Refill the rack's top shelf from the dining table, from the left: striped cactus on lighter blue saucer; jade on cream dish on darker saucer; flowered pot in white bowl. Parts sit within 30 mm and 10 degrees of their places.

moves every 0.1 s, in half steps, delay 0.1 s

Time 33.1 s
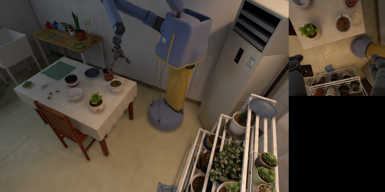C546 R445735571500600500573500569152t500393667i515606668m485607668e420616671

R456542586t500510507i500488508m500486509e480534588
R456544587t500512505i500486507m500487507e481540590
R456542587t500507503i500499501m500498501e484540592
R455544589t500502501i500498501m500499500e489540592
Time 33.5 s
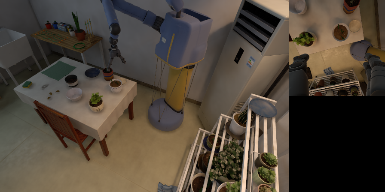C546 R435745590500600499573500569152t500407675i515593677m485593677e416623690

R455544589t500495498i500499501m500498501e493542593
R455544589t500501501i500495502m500496502e495546592
R453544588t500504501i500495501m500496502e500544592
R453542588t500506502i500495501m500497501e505542590
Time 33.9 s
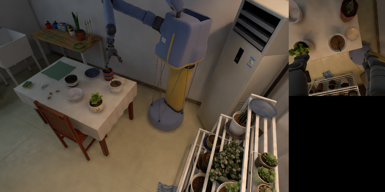C546 R424755609500600499573500569152t500406675i515591678m485591677e414631710

R453544588t500502502m500496501e508544589
R455544589t500502501i500497501m500495501e511546591
R453544588t500501500i500499500m500499500e515546588
R453544588t500504501i500498501m500500501e518546585
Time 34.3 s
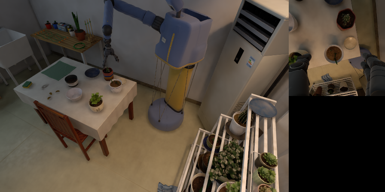C546 R413765629500600500573500569152t500411678i515586678m485586679e416640729

R453544588t500502500e521546580
R453544588t500500499i500501499m500500499e523546579
R454544587t500501500i500499500m500498500
R457550584e523568570
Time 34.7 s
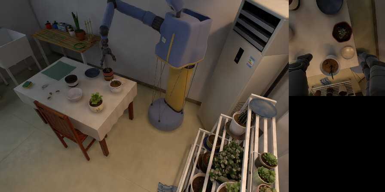C546 R402775649500600500573500569150t500413677i515586679m485586679e421650747

R459558580t500499499i500501499m500500499
R466564566501502503500
R476564544e509552528
R489554524i500501500e502546514
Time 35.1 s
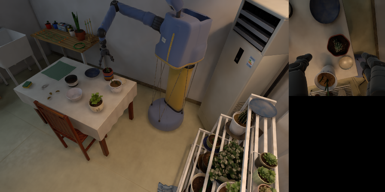C546 R393789665500600500573500568151t500412677i515586678m485586678e425662760

R498542508
R502520501
hold
hold
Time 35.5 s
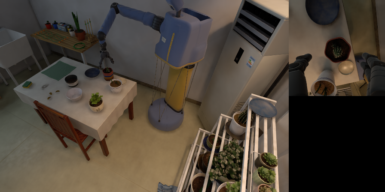C546 R392797667500600500573500568152t500412676i515587678m485586678e425668761

R503496499
hold
hold
hold
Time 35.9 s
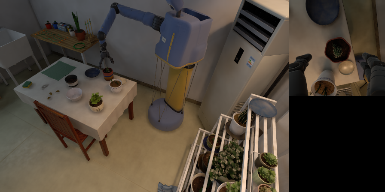C546 R392797667500600500573500568152t500412676i515587678m485586678e425668761

R503496499
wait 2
R503516499500504500500e498518499
R502538501500510500500e496534498
R503558503500514500500
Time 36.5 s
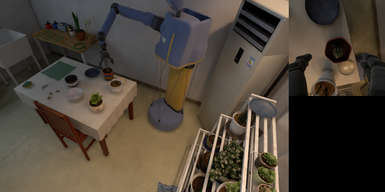C546 R392799666500600500575500567152t500412676i515587678m485586678e425669761

R501570503500516500500
R503576503500516500500
R503570503499516502500
R505554504497514501500
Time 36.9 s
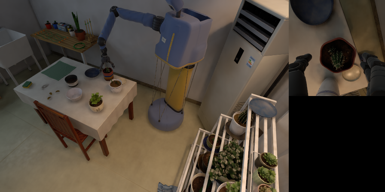C546 R392815667500600501582499558152t500412676i515587678m485586678e423676758

R503538503499510502500
R503518503
hold
hold
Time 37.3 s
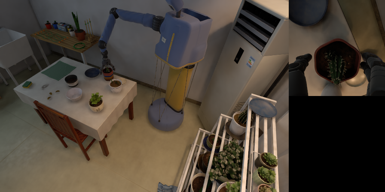C546 R392823668500600500585500552152t500412676i515587678m485586678e422680756

R503496499
Rt500505500i500496500m500495500
Rt500513500i500488500m500487500
Ri500488500
Rt500510500i500489500m500488500
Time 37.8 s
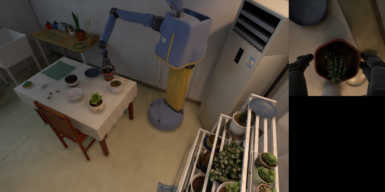C546 R392823668499600500585500553135t500420677i515579678m485577678e422680757

Rt500506500i500489500m500488500
Rt500499501i500488500m500500501
Rt500499502i500497501m500495501
Rt500514504i500489502m500486502
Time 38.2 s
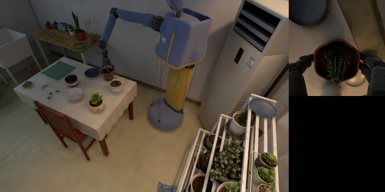C546 R392823668499600500585500553126t500423677i515570678m485573678e422680757

Rt500529503i500480502m500475501
Rt500534501i500474501m500472501
Rt500533500i500471500m500469500
Rt500532500m500468500
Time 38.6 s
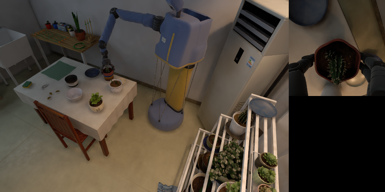C546 R392823668499600500585500553122t500428678i515571678m485572678e422680757

R504494500
R504476500
R505454498e512504523
R504424495e516496527
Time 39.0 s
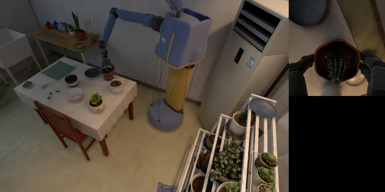C546 R392821668500600501585500553121t500427677i515570678m485571678e422680757

R505398494e515480525
R508384486
R514384480
R520388470501500498500
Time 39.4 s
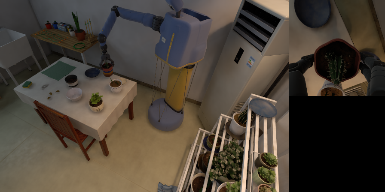C546 R393801666499600500585501553121t500427677i515570678m485571678e426677762

R525392461e494464489
R529398452e488462477
R535402443500496500500e485464467
R543410436500494500500e481468460
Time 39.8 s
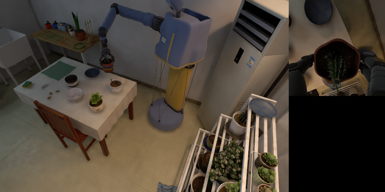C546 R398780658499600500585501553121t500427677i515570678m485571678e425670761

R547418431501492498500e477462450
R548430428501492498500e475462440
R549434421501494498500e474456436
R552436420498494499500e483424431
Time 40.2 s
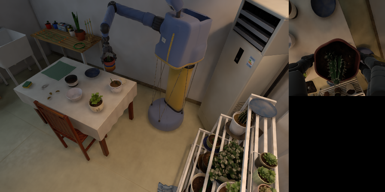C546 R407766643499600500582500557121t500427677i515570678m485571678e420661750

R553436418498494499500e491398423
R554436421500496500500e495400421
R554436421501496498500e495424421
R552436420499494497500e497442426
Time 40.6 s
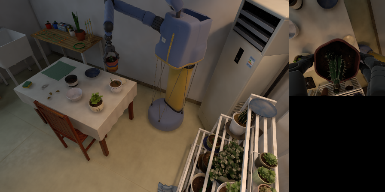C546 R418754625499600501580500560121t500427677i515570678m485571678e417642732

R552436420498494499500e505430426
R552434420498494499500e511426424
R552434420500494500500e508440425
R552436420498494499500e509454427
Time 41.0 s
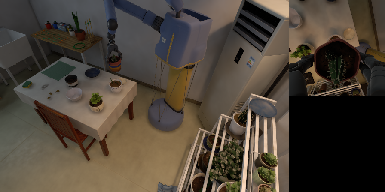C546 R429742608499600500578500563121t500427677i515570678m485571678e417626714

R552436420498496499500e509460432
R552436420498496499500e511464428
R552436420500494500500e514462425
R552436420500494500500e521458426
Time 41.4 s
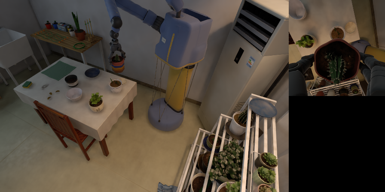C546 R439730591499600500575500566121t500427677i515570678m485571678e419616697

R552436420498494499500e538436427
R554436421498494499500e545430430
R553436423e538448432
R548442428498496499500e529468436
